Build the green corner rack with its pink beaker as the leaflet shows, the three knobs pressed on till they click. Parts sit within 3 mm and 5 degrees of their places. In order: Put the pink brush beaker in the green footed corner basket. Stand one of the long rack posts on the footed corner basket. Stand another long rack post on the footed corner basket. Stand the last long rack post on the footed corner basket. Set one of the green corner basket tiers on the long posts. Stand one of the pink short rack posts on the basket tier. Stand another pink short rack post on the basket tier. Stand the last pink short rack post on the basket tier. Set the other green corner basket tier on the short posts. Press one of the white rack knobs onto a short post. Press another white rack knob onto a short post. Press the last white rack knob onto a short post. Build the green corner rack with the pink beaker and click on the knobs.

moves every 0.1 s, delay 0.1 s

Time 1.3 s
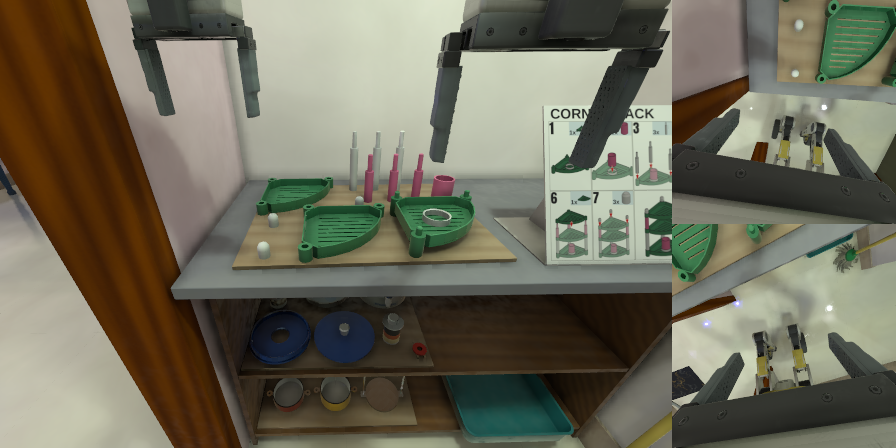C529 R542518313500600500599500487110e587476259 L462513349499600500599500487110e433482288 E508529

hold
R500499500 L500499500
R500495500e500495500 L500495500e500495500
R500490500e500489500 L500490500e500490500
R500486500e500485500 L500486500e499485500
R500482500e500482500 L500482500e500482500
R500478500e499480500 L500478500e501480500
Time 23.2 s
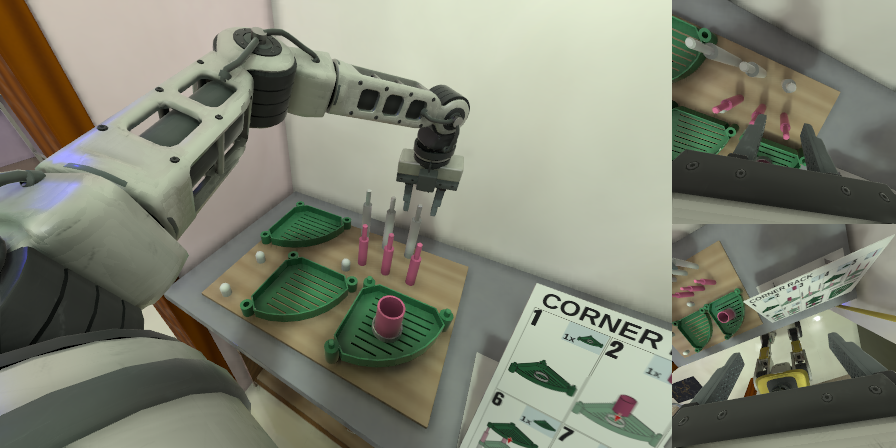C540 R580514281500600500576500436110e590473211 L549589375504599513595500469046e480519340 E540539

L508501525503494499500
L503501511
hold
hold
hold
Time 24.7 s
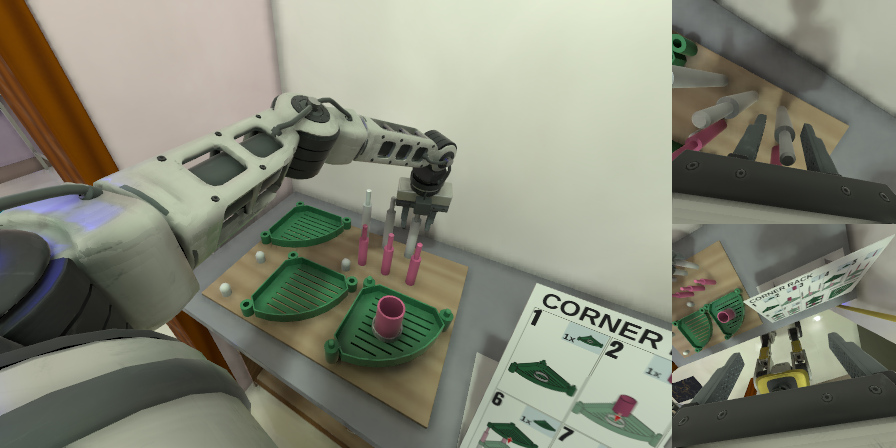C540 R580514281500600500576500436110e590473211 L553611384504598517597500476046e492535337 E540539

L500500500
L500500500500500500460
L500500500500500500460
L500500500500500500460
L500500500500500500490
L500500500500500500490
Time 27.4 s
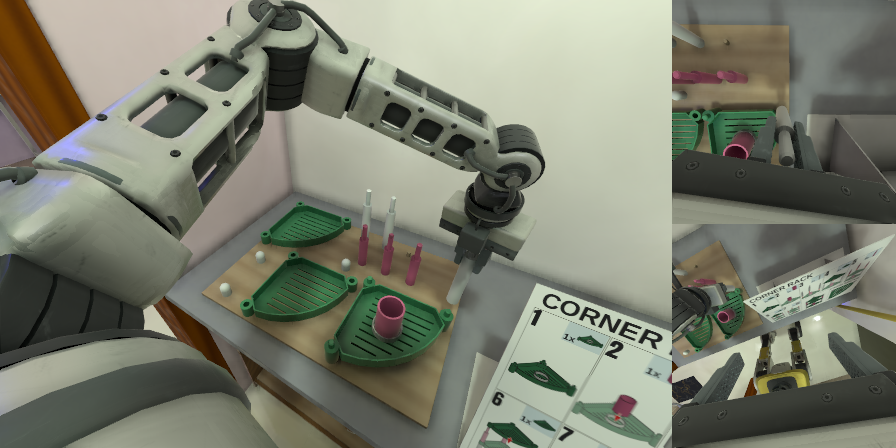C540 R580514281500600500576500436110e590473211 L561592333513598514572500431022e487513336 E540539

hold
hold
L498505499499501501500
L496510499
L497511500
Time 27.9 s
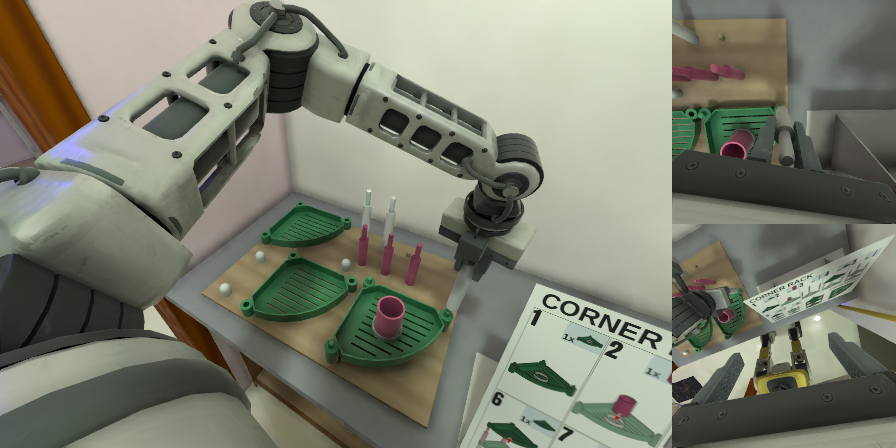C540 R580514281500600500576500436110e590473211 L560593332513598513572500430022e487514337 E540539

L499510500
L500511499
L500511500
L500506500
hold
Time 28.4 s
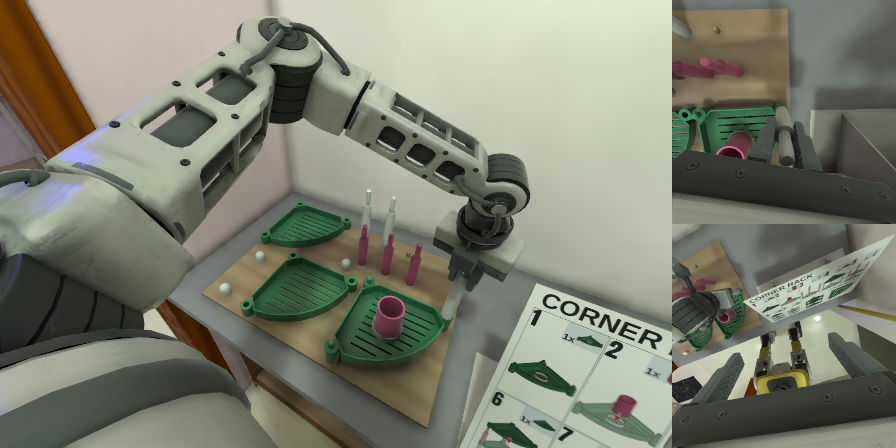C540 R580514281500600500576500436110e590473211 L559600331512598512571500430022e488517337 E540539

hold
L500502500500500500524
hold
hold
hold
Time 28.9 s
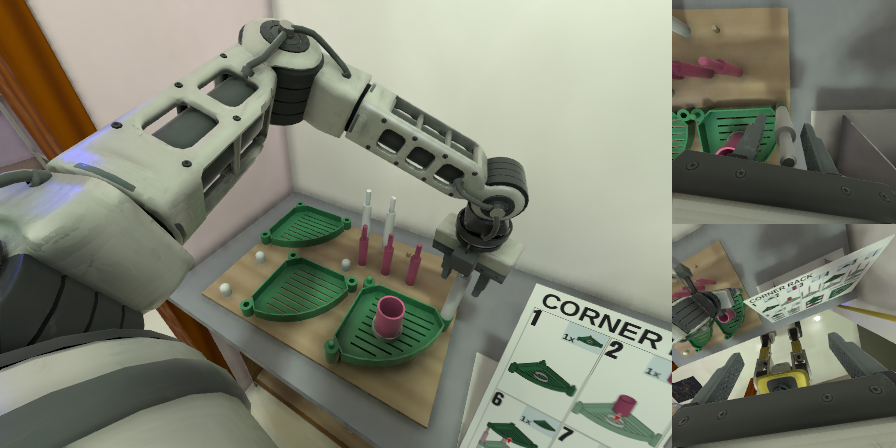C540 R580514281500600500576500436110e590473211 L559600331512598513571500430046e488517337 E540539

L500493500
L500482500
L504475505500497500500
L510476514500493500500
L512478526500489500500
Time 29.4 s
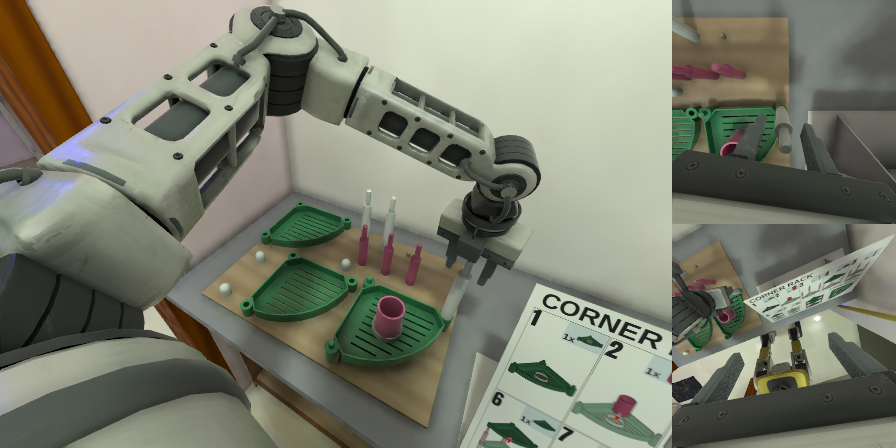C540 R580514281500600500576500436110e590473211 L561592333512598513574500432046e487514337 E540539

L509479538500485500500
L501482546500484500500
L491487549500484500500
L482493548500484500500e491500503
L475498547500483500500
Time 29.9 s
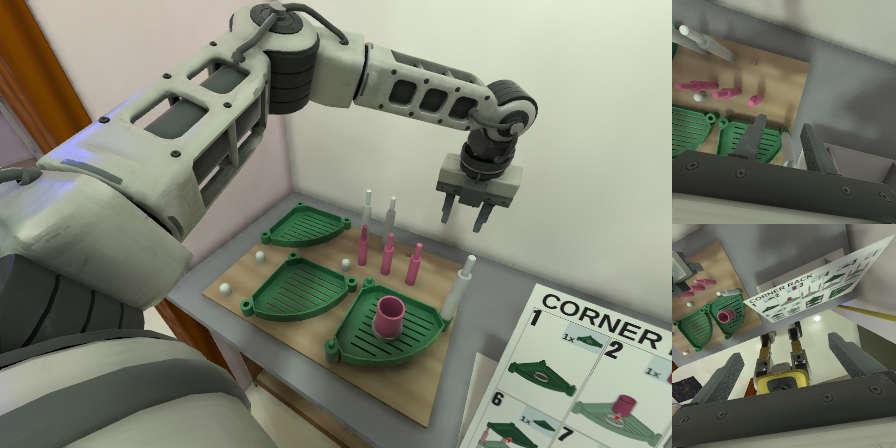C540 R580514281500600500576500436110e590473211 L561583356508598515590500456046e487513336 E540539

L472501545500483500500
L469505544500484500500
L469509543500484500500
L470512542500484501500
L474513537501485501500
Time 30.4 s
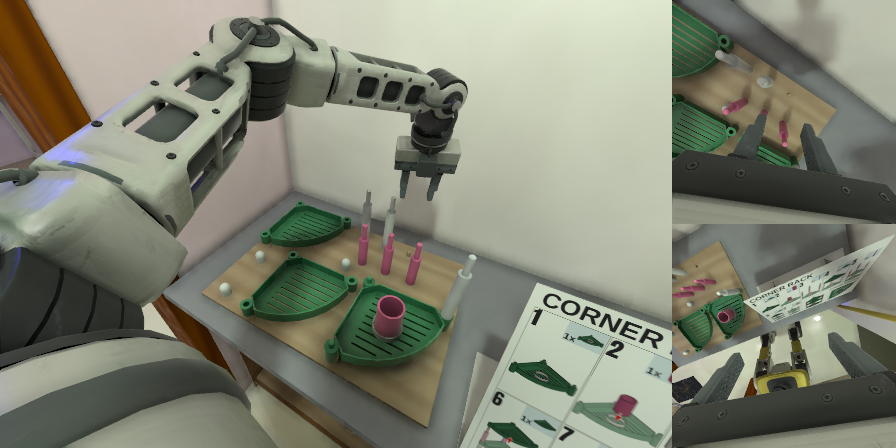C540 R580514281500600500576500436110e590473211 L545585380503599516599500486046e480516339 E540539

L481512531501488500500
L489509521500492500500
L496504509
L500500501
hold
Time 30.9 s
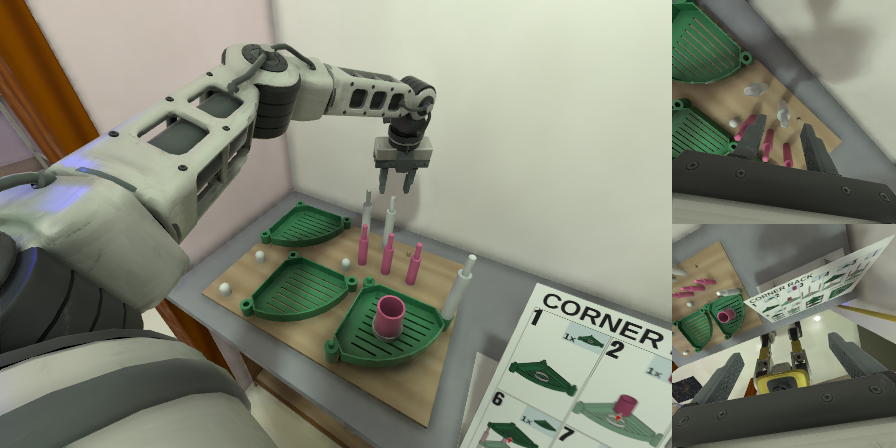C540 R580514281500600500576500436110e590473211 L538589391499599517600500501046e481522340 E540539

hold
L501510500501500500500
L502520500
L502528500
L501531501
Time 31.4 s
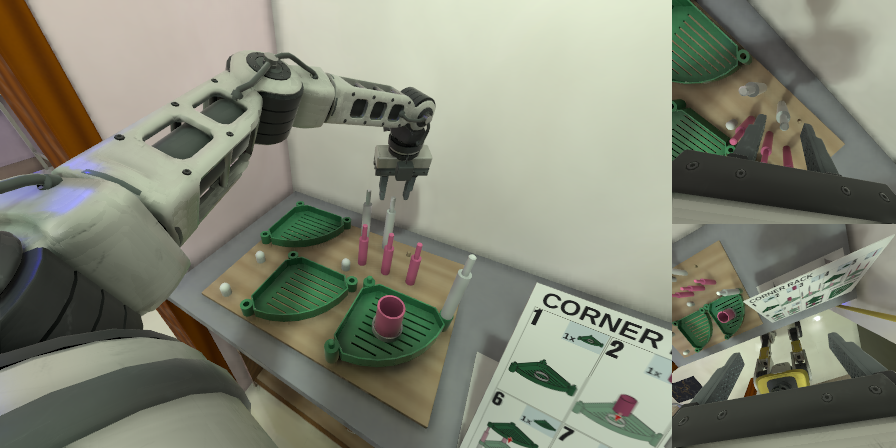C540 R580514281500600500576500436110e590473211 L538595391499598517600500501046e481524340 E540539

L500532500e505514499
L500528500e505511498
L500520500
L500512500
L499505500
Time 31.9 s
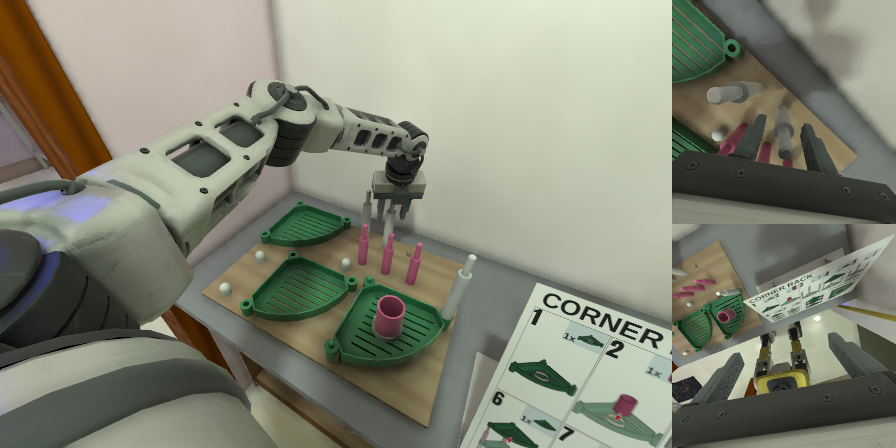C540 R580514281500600500576500436110e590473211 L538609391499598517600500501046e484532340 E540539

hold
L500500500
L500500500500500500460
L500500500500500500460
L500500500500500500472
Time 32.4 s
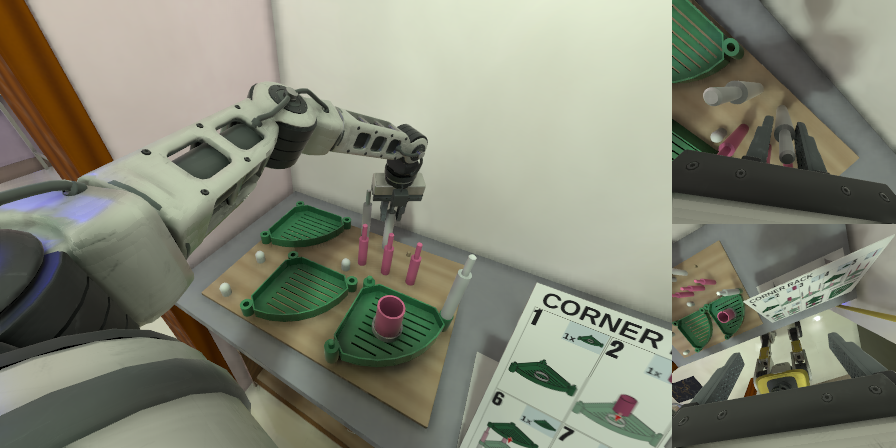C540 R580514281500600500576500436110e590473211 L538610391499598518600500501022e484532340 E540539

hold
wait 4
L500490500
L500479500500499500500
L500467498500496499500
L501459494500493500500
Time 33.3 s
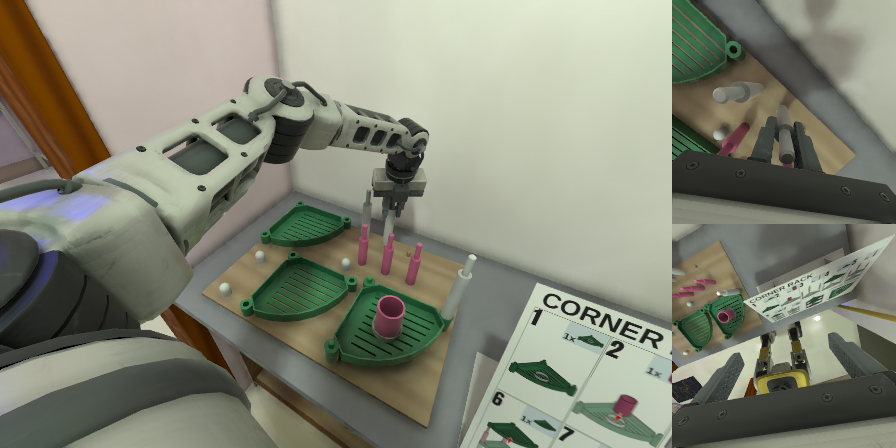C540 R580514281500600500576500436110e590473211 L538606391499598518600500502021e483530340 E540539

L499452491500490500500
L496449486499489500500
L491451480499489500500
L486456475500489501500
L481470469500490501500e472473496
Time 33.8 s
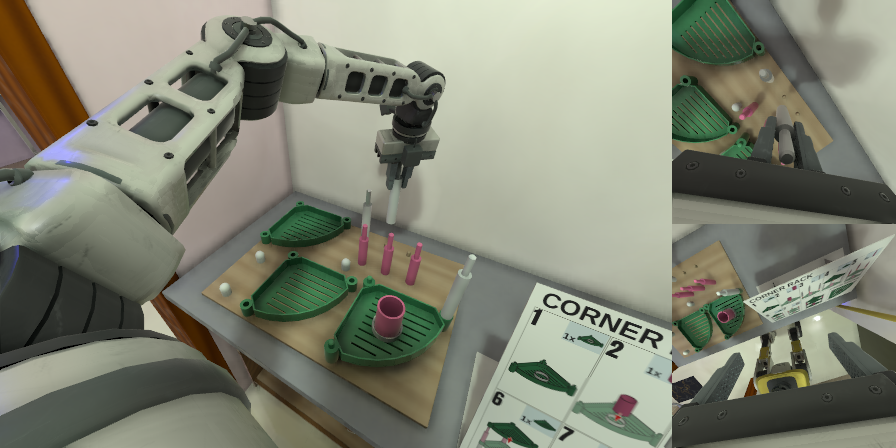C540 R580514281500600500576500436110e590473211 L536580385497598517598499519021e476515340 E540539

L478486464499490500500e468479496
L476505461499490500500e469492499
L477521460499490501500e472508503
L483533462499489501500
L490539466499489500500
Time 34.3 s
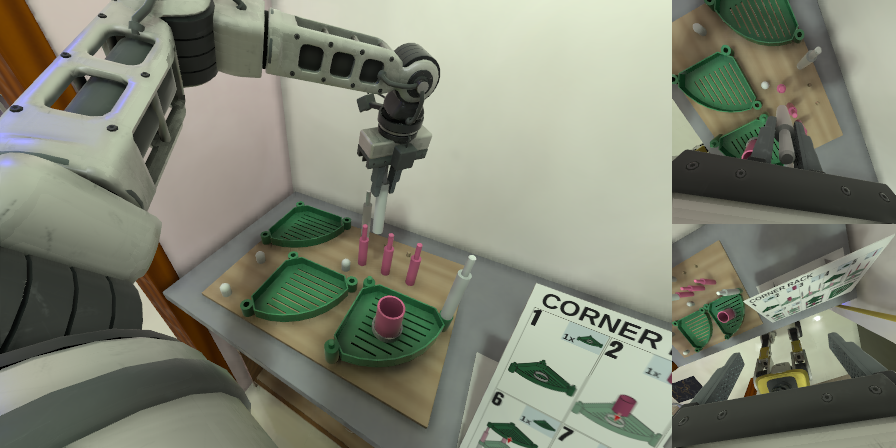C540 R580514281500600500576500436110e590473211 L525576366493598517593500538021e460508339 E540539

L496535472499491500500
L499528480500493500500
L500516489500496500500
hold
hold
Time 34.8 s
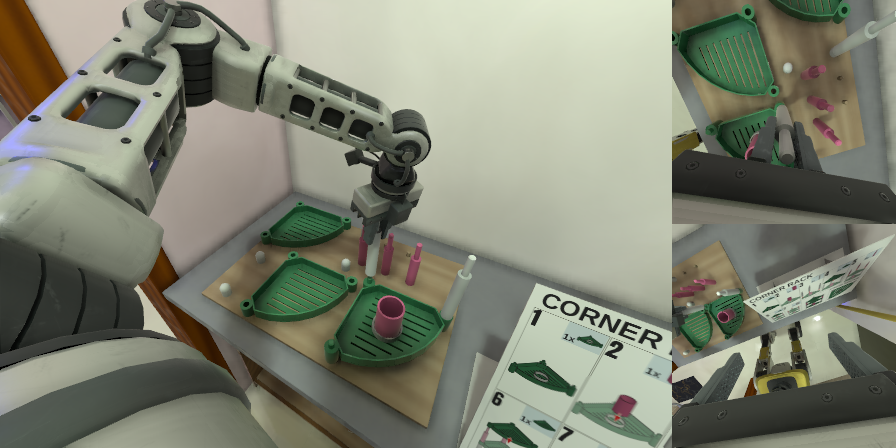C540 R580514281500600500576500436110e590473211 L522592352490598515586500551021e460513340 E540539

hold
L499504500
L498508500499500499500
L498509499e495509502
L499507500e496510502
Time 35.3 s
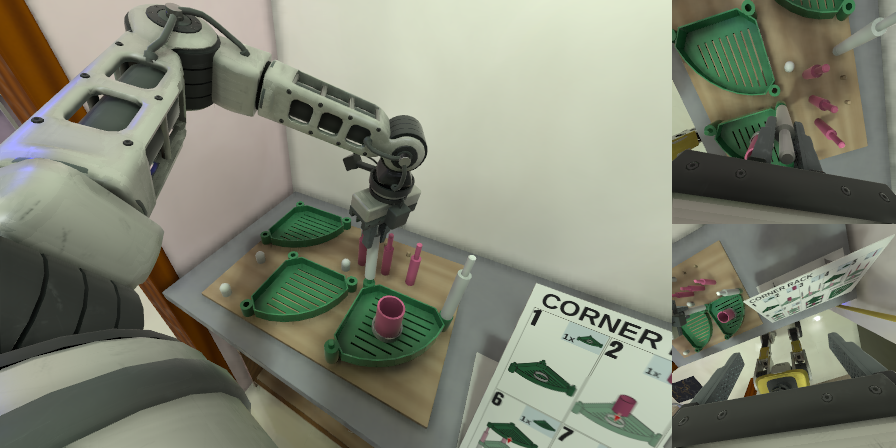C540 R580514281500600500576500436110e590473211 L522595352491599514586500551021e459514341 E540539

L500507500e499509502
L500508500e501504501
L500509500e502503501
L500507500
L500505500
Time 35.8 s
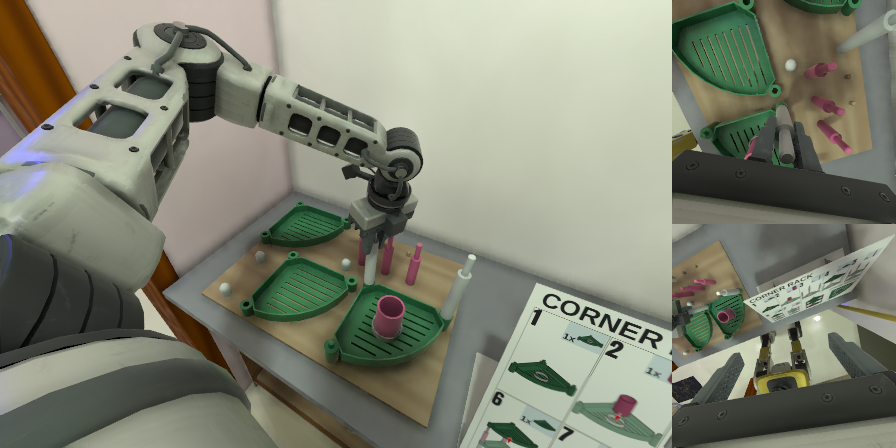C540 R580514281500600500576500436110e590473211 L521599352492599514586500551021e459518342 E540539

hold
hold
hold
L500503501500500500524
hold
hold
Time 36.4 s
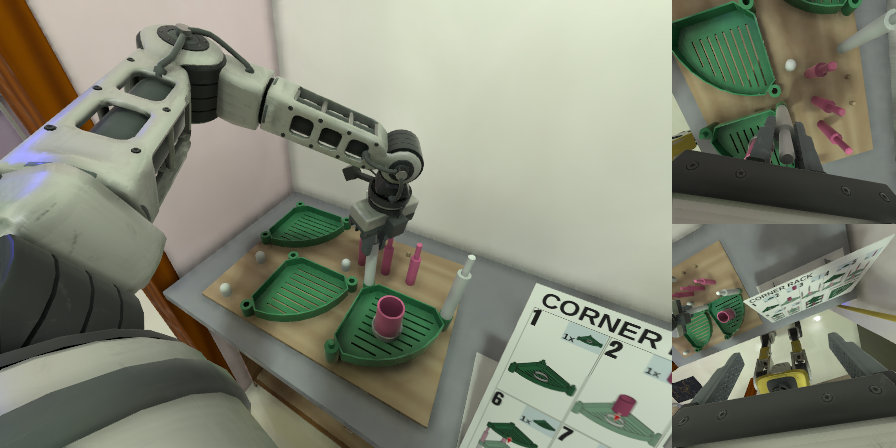C540 R580514281500600500576500436110e590473211 L522599352491599514586500551039e459518342 E540539

L500500500
L500494499
L500484500
L498478503
L494479509
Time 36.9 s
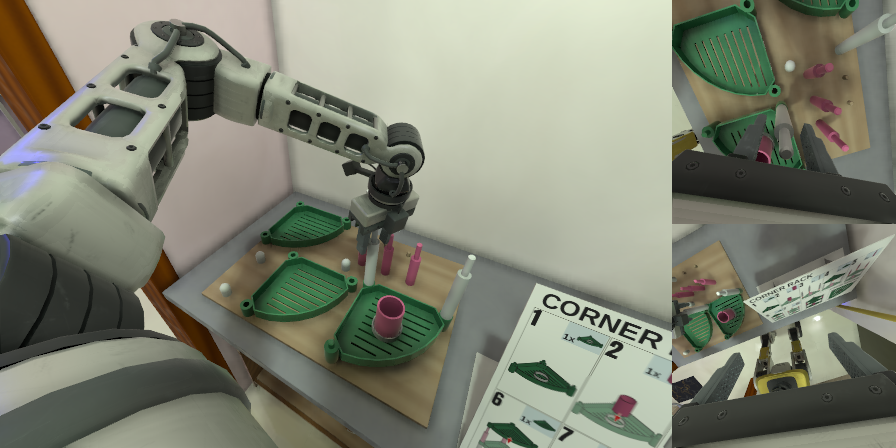C540 R580514281500600500576500436110e590473211 L521595352491599515586500551045e459517341 E540539

L491481520
L489480533
L492482540
L497486544
L503491546
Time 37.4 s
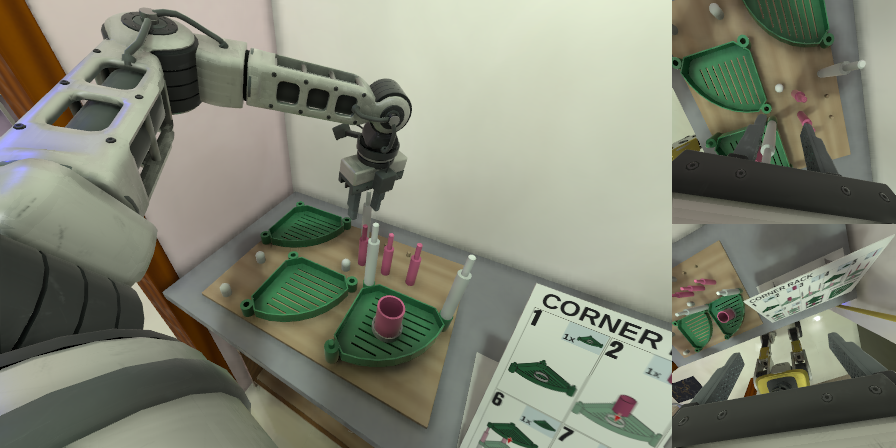C540 R580514281500600500576500436110e590473211 L517585368492599514586500551045e454515341 E540539

L509497546
L512504545
L513510544
L510513539
L506514529
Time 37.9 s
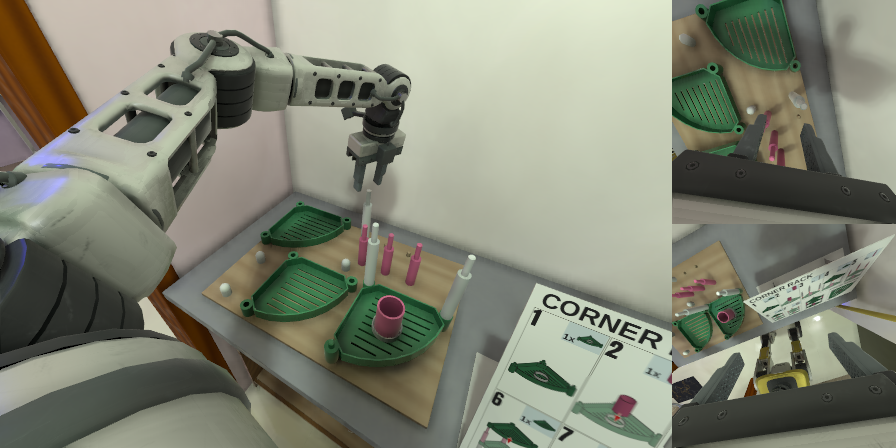C540 R580514281500600500576500436110e590473211 L522586392491599514586501551045e468520342 E540539

L503511519
hold
hold
hold
L500500500501500500500
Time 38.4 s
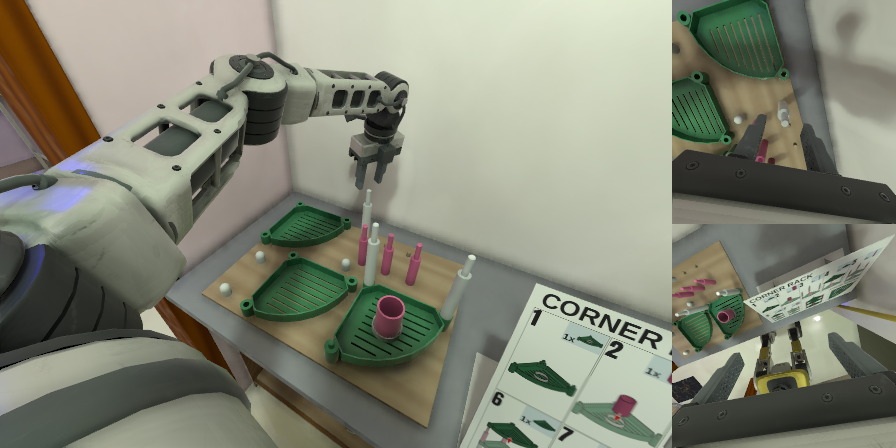C540 R580514281500600500576500436110e590473211 L523589399491599514586500551045e476525342 E540539

hold
hold
L501510501
L502520502
L502528501
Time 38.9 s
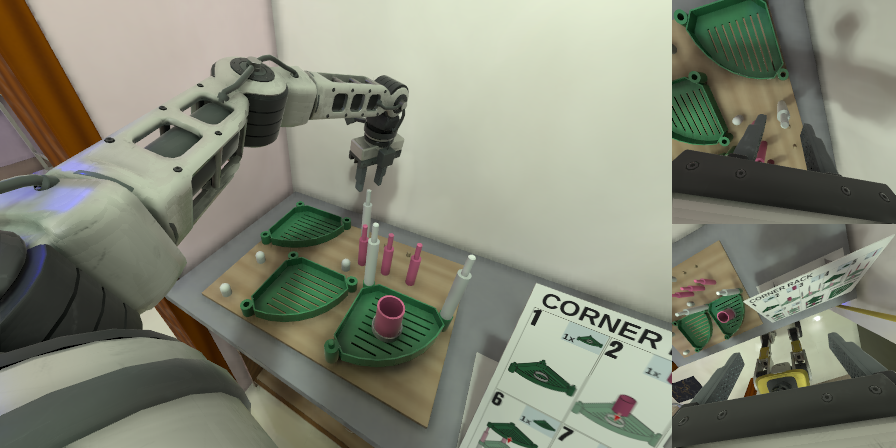C540 R580514281500600500576500436110e590473211 L524592399491599515586500551045e477526342 E540539

L501532500
L500532500
L500529500
L500521500
L500513500
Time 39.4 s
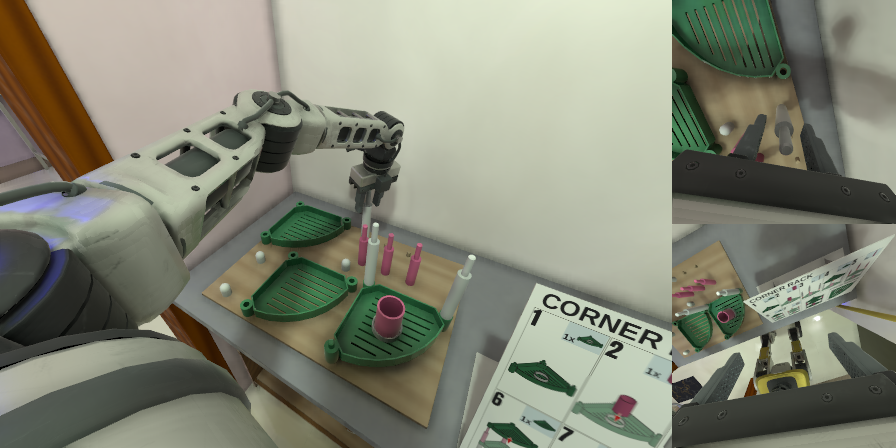C540 R580514281500600500576500436110e590473211 L524608399491599515586500551045e480534341 E540539

hold
L500501500
L500500500500500501460
L500500500500500501460
L500500500500500500460
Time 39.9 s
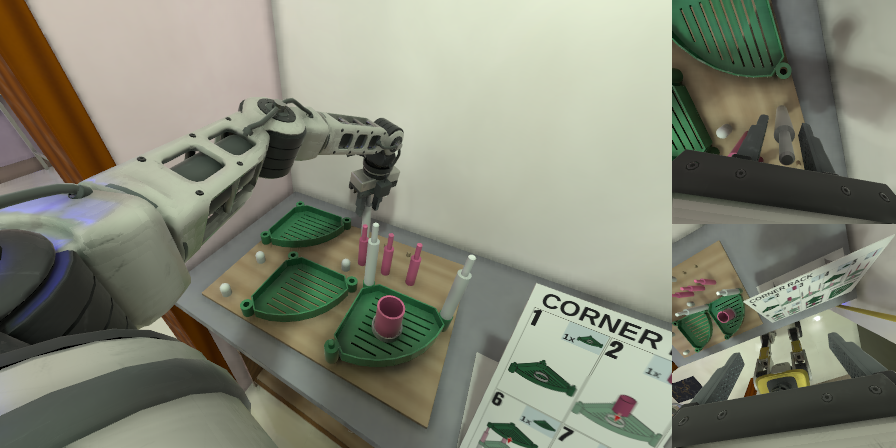C540 R580514281500600500576500436110e590473211 L524610399491598515586500551025e481537341 E540539

hold
L500500500
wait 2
L500491500
L499480499e494485502
L492471496500495500500e486476503
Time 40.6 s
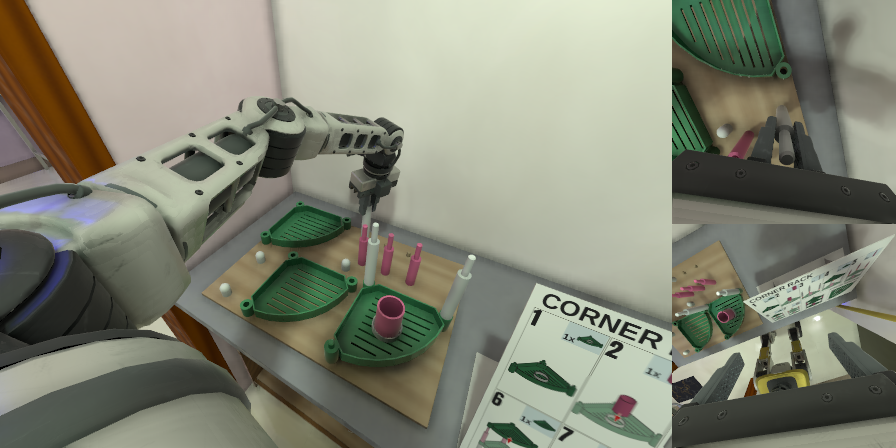C540 R580514281500600500576500436110e590473211 L524609399491598515586500551021e480536341 E540539

L484467491500489500500
L475467482499486500500
L469470472499484500500
L470475463500483500500
L474480456499483500500
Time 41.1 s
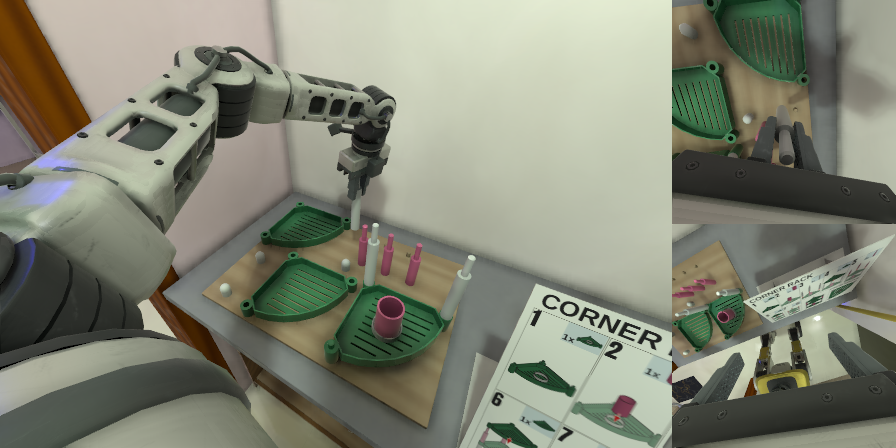C540 R580515281500600500576500436110e590473211 L514593392488598513574500567021e464522342 E540539

L481485451499484500500
L488489448499484501500
L494492446499483501500e484491494
L499496445499483500500e490492495
L502499444499483500500e495494497
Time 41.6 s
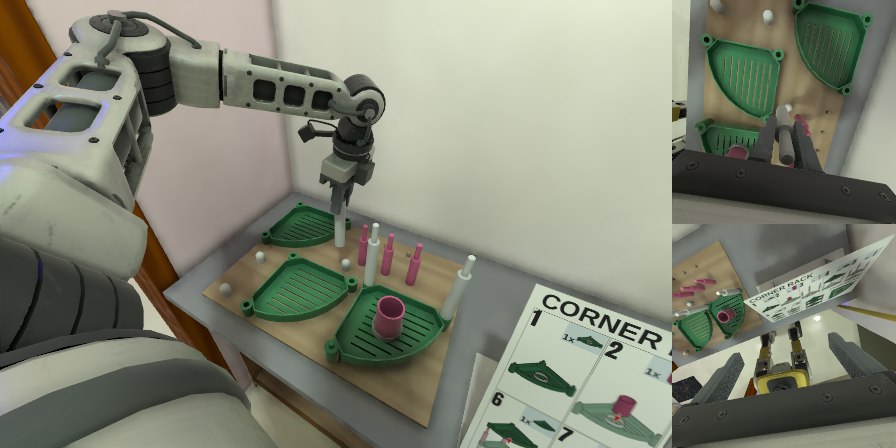C540 R580514281500600500576500436110e590473211 L505584362485598509547499588021e445514338 E540539

L503502444499483501500
L502506445499483501500
L500509445499484500500
L496512445499484500500
L493514448499484500500e507498501
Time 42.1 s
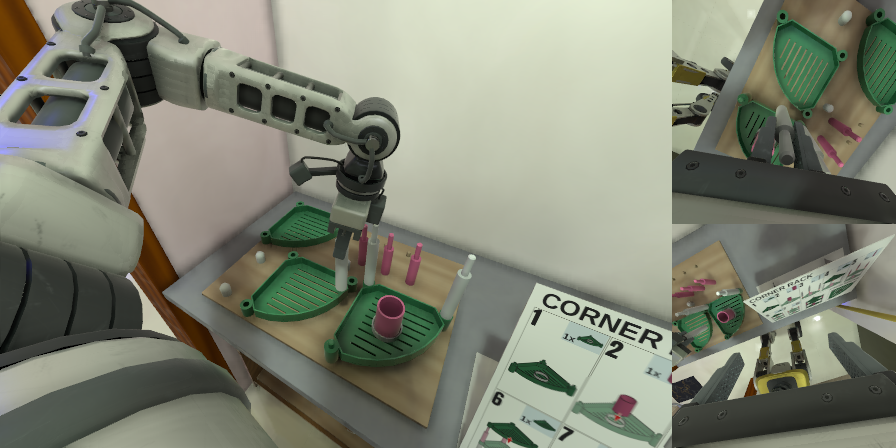C540 R580514281500600500576500436110e590473211 L505586335483598504521500598021e445513338 E540539

L491514458499486500500e505500501
L491511469499489500500
L494507483
hold
hold
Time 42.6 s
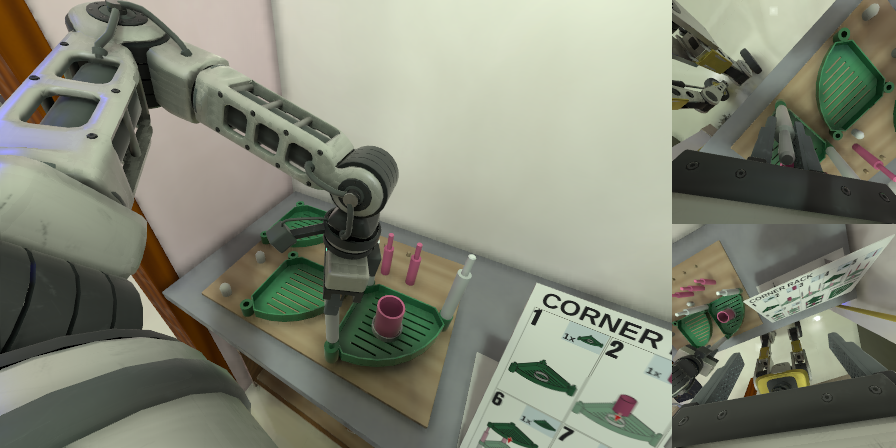C540 R580514281500600500576500436110e590473211 L501592315482598500499500600021e447513339 E540539

L501500500
L500500500
L498503499501500499500
L497507499e494508502
L497508499500500499500e495512502
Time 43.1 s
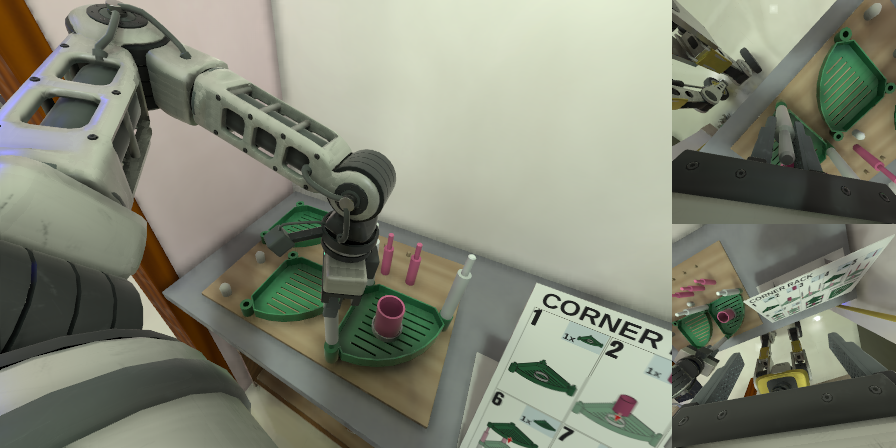C540 R580514281500600500576500436110e590473211 L501593315483599500499500600021e447514339 E540539

L499508500e498510502
L500508500
L500508500
L500508500
L500508500
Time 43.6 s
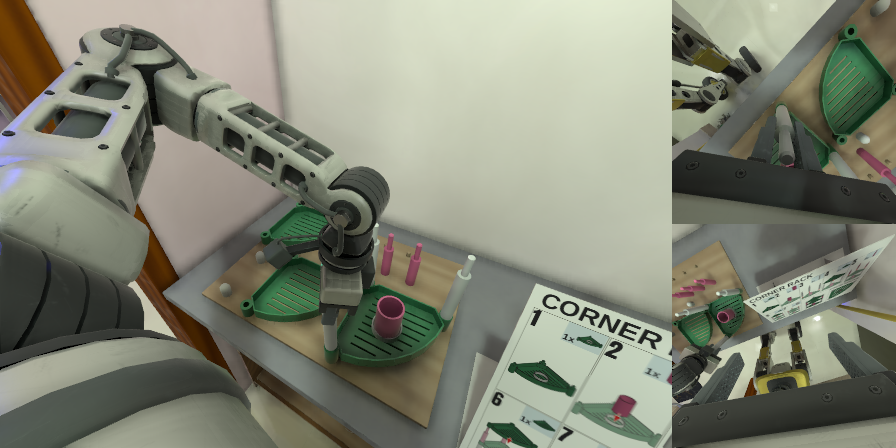C540 R580515281500600500576500436110e590473211 L500598315484599500499500600021e446518340 E540539

L500505500
hold
hold
L500503500500500500524
hold
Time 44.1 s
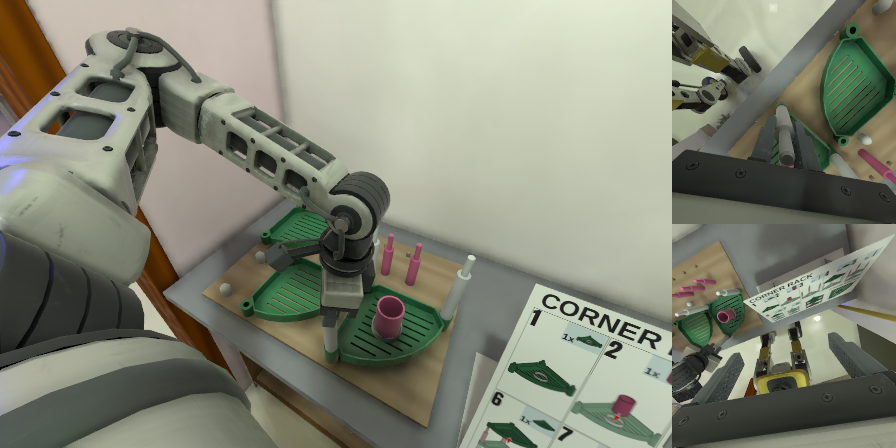C540 R580515281500600500576500436110e590473211 L500599315483599500499500600021e447519340 E540539

hold
hold
L499498500
L499488500
L499478501
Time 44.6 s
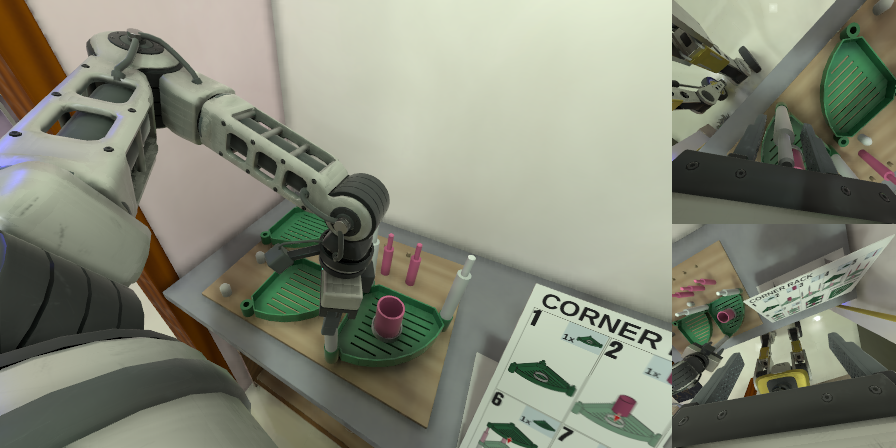C540 R580514281500600500576500436110e590473211 L500599314483599500499500600045e447519340 E540539

L493476502500499500500
L485481505
L475491512500499501500
L468502518500498501485
L469516522500498501500
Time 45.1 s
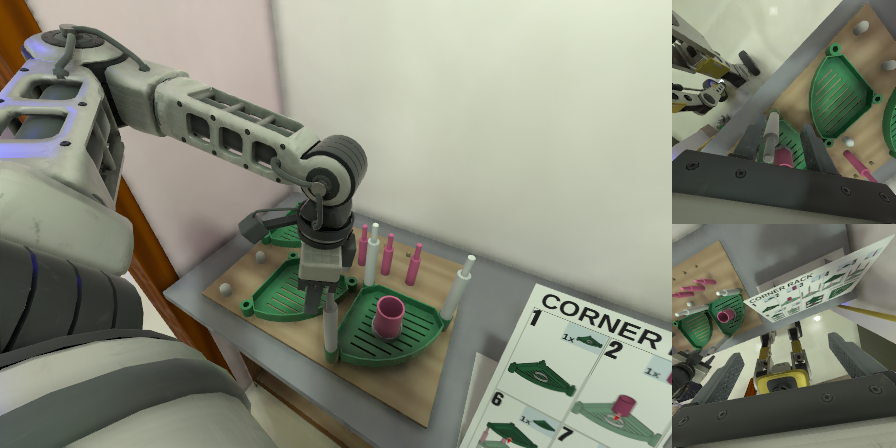C540 R580514281500600500576500436110e590473211 L492590318483599500498500600045e435518337 E540539

L474527525500498502500e473526489
L481536526500498502500e484523493
L488542524500498502500e495516499
L493545520e505514504
L495544515501498501500e509512507
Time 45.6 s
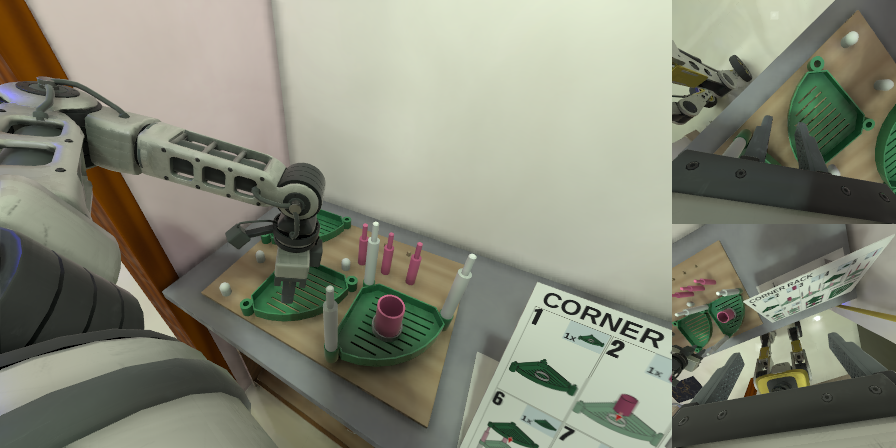C540 R580514281500600500576500436110e590472211 L481607331480598498494501600030e423529331 E540539

L495538507501498501500
L495528501
L497515500
L499504500
hold
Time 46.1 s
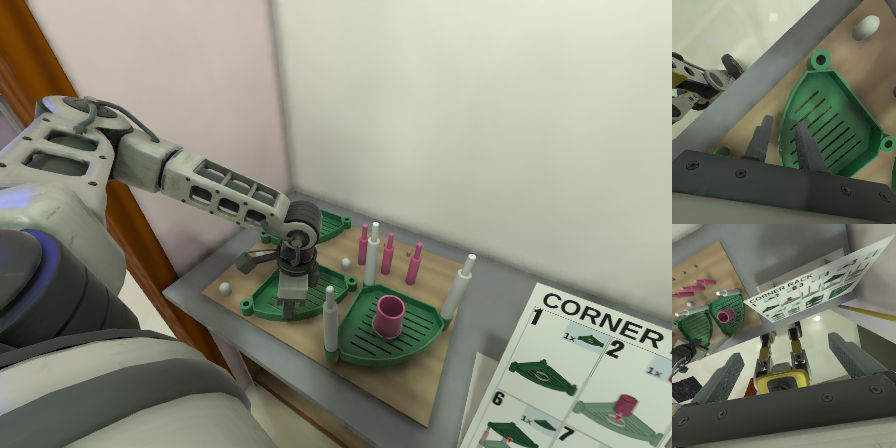C540 R580514281500600500576500436110e590473211 L479623334479598499492500600030e427534334 E540539

hold
L501507500500499500500
L501515500e505508502
L500520500e505511502
L500520500
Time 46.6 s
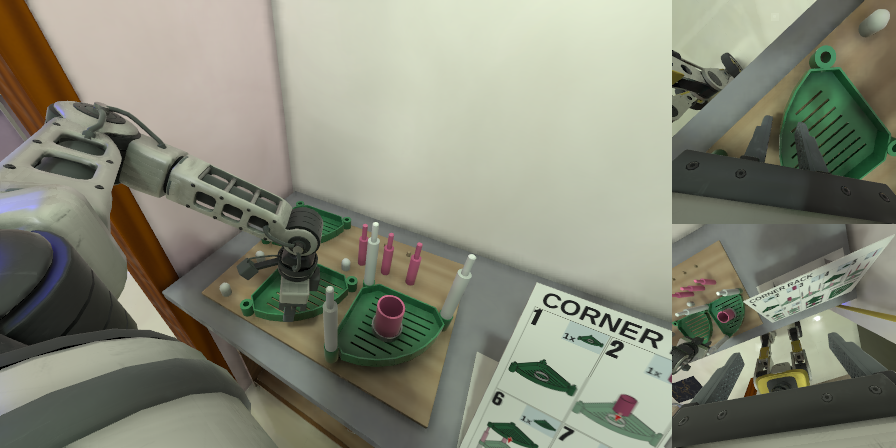C540 R580514281500600500576500436110e590473211 L479627334479598498491500600030e428536334 E540539

L500515500
L500509500
L500504500
hold
hold
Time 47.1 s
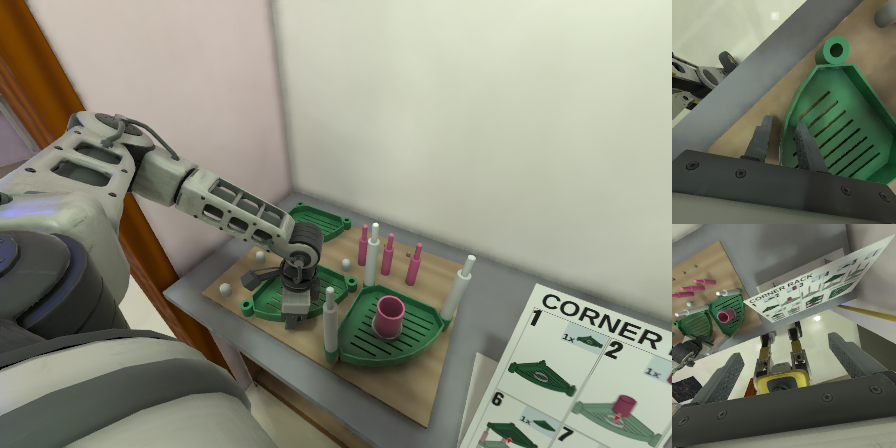C540 R580514281500600500576500436110e590473211 L479633334479598498491500600030e430539335 E540539

L500500500500500500469
hold
hold
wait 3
L499490503
L498478506
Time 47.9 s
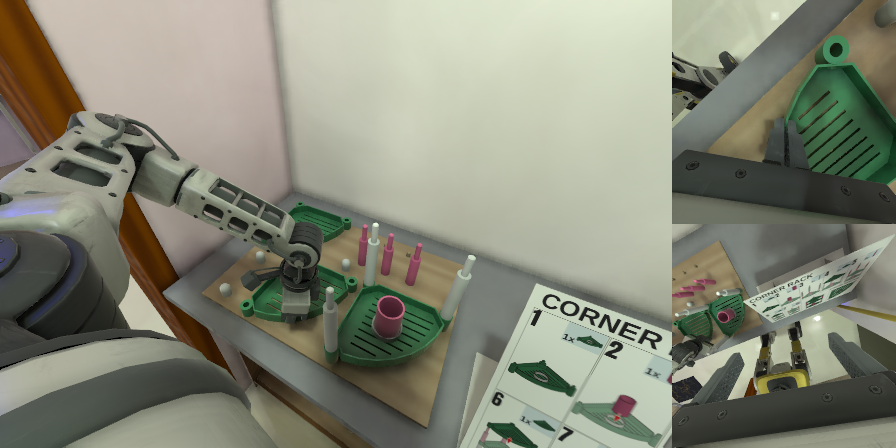C540 R580514281500600500576500436110e590473211 L479633334479598498491500600002e430539335 E540539

L497466511
L496457516500500500500
L498453518
L501453517
L504453515
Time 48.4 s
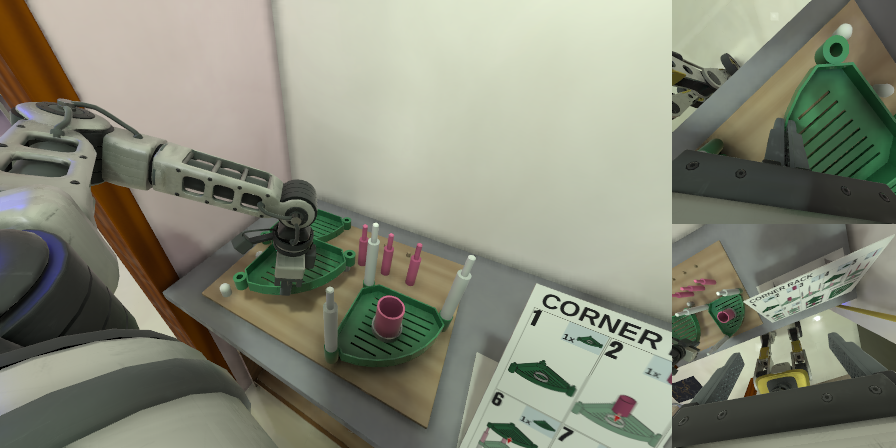C540 R580514281500600500576500436110e590473211 L477614340480598498491500600002e422534331 E540539

L507453514
L511453511e508487504
L516454508e512485507
L521455504e517484509
L526458500
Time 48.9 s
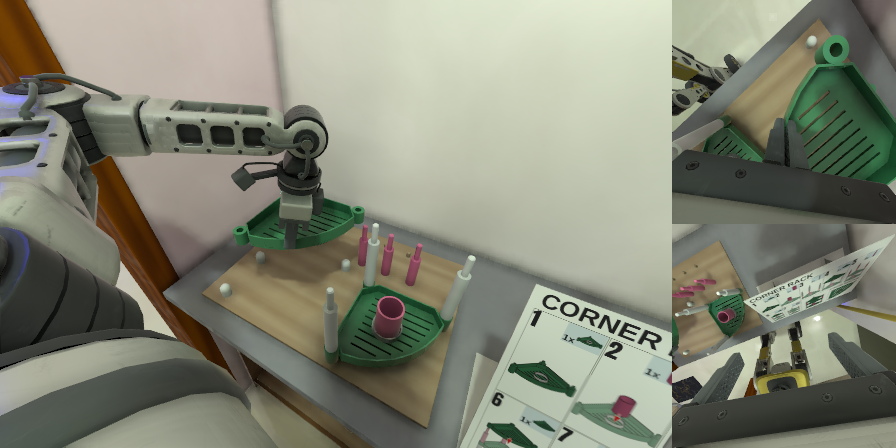C540 R580514281500600500576500436110e590473211 L484586347480598498491500600002e426526333 E540539

L531463495
L536468489
L539476483
L541484478
L541494474
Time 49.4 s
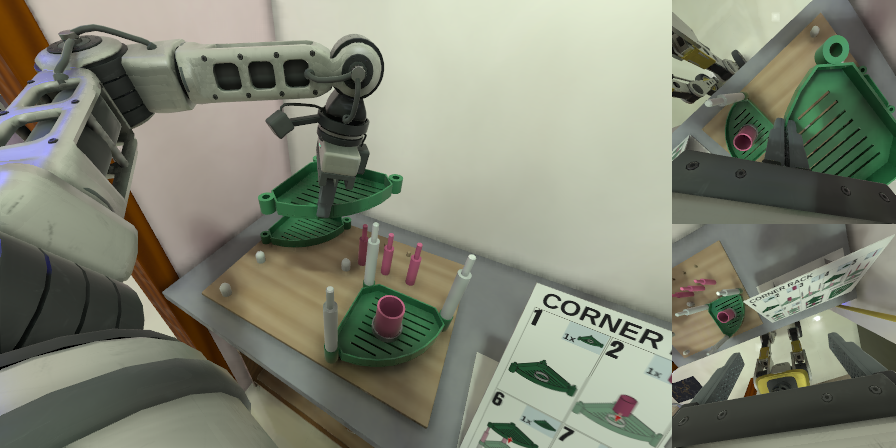C540 R580514281500600500576500436110e590473211 L500569343479598498491500600002e440519338 E540539

L540502471e539491506
L536510469e538492503
L531516468
L523517472
L514515479
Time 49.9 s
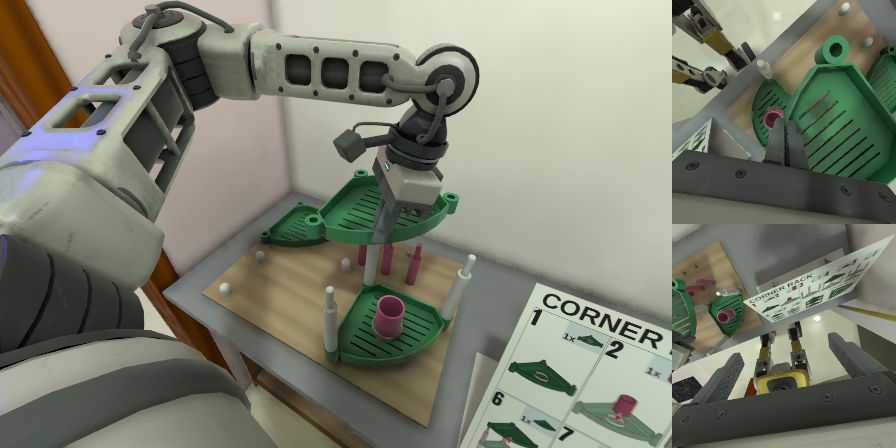C540 R580514281500600500576500436110e590473211 L520571327479598498491500600002e461515341 E540539

L506509489
hold
hold
hold
hold
L501501490
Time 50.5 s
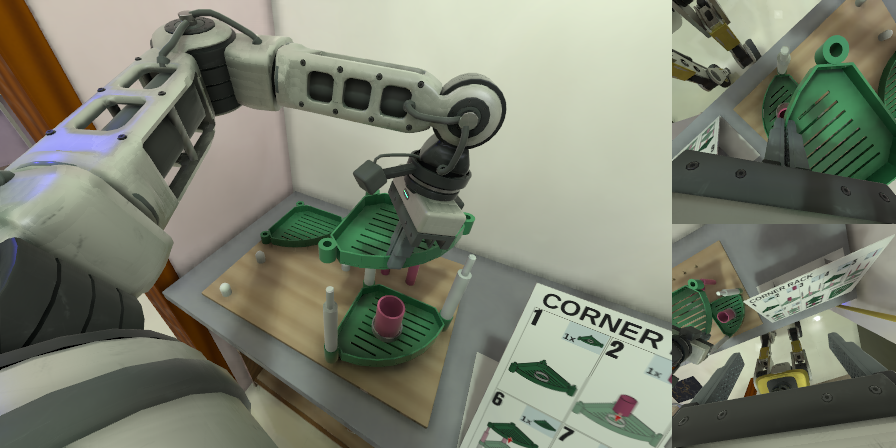C540 R580514281500600500576500436110e590473211 L524576321479598498491500600002e466516341 E540539

L502502480
L502502474
L502502474
L501503482
L500504491
